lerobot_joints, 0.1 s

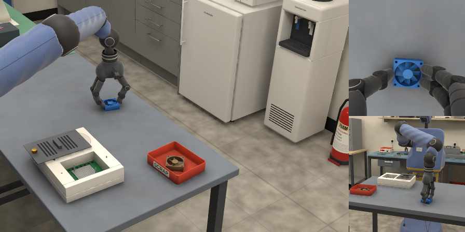R joints 107 -8 -123 53 -71 34 -13, 945 143 31, 0 -1 -100, -96 27 0, 51, tips 0 -37 176, 15 37 178, -15 37 178. Torso joints 628. Camera 14 -1387 1020, 55 66 -51, 79 -62 5
{"j1.pos": 106.6, "j2.pos": -7.7, "j3.pos": -123.2, "j4.pos": 52.8, "j5.pos": -71.4, "j6.pos": 33.9, "j7.pos": -13.5, "grip.pos": 34, "thumb_x.pos": 0.0, "thumb_y.pos": -36.8, "thumb_z.pos": 176.4, "index_x.pos": 15.2, "index_y.pos": 37.1, "index_z.pos": 177.9, "middle_x.pos": -15.2, "middle_y.pos": 36.8, "middle_z.pos": 177.8, "t1.pos": 628.3}

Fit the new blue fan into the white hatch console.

{"j1.pos": 107.3, "j2.pos": -7.7, "j3.pos": -123.1, "j4.pos": 52.6, "j5.pos": -72.0, "j6.pos": 34.4, "j7.pos": -13.8, "grip.pos": 24, "thumb_x.pos": 0.0, "thumb_y.pos": -26.7, "thumb_z.pos": 174.1, "index_x.pos": 15.2, "index_y.pos": 28.3, "index_z.pos": 177.0, "middle_x.pos": -15.2, "middle_y.pos": 29.5, "middle_z.pos": 176.9, "t1.pos": 628.5}
